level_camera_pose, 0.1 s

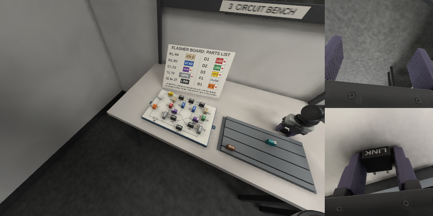R 684 558 275, 1 100 0, 75 -1 -66, 42. L -564 290 66, 0 100 0, 43 0 90, 94. Base. Head -25 52. Camera 553, 0 79 62, 100 0 0
R671640319501600500575499434042 L359572266500600500543500590094 B500500500 E500500

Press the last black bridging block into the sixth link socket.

R671638319501600500575499434047
